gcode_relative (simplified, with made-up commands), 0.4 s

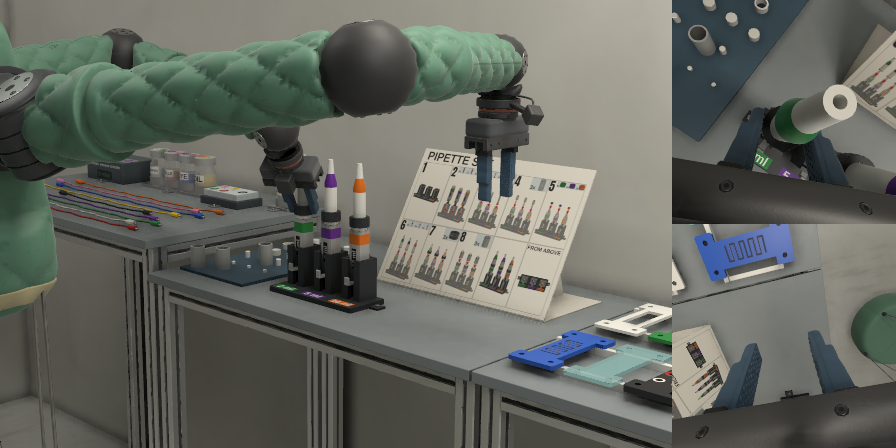R 731 -546 274, 0 0 -100, -100 -7 0, 46. L 748 -26 172, 51 26 -82, 45 -89 1, 37. Camera -619 -1731 591, 63 74 -20, 76 -65 0

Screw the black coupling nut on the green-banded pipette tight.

T1 G91 G1 X0.6 Y0.7 Z0.0
T2 G91 G1 X0.4 Y2.3 Z-0.9 A0.0 B0.2 C-33.7 S31.7
